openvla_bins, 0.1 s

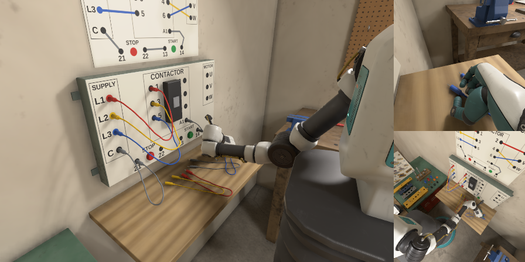R 130 89 1089, -15 53 84, 96 -13 26, 11, tips 17 29 107, 17 66 108, 6 43 74, -10 40 66, -21 39 59. Base. Camera 549, -2 -91 -41

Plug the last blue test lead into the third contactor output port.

128 131 133 128 127 128 28 128 128 128 128 128 128 128 128 128 128 128 128 128 128 128 128 128 128
